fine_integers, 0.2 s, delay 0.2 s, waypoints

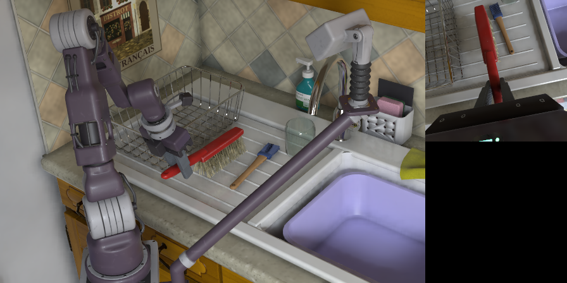R 418 -137 985, 22 -23 -95, -71 -71 0, 22. Camera -937 -164 1932, 84 -3 -54, -8 -99 -6
41773,-13678,98462,27568,-11386,4486,2163

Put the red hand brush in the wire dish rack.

42315,-13634,103828,27532,-11326,4659,0
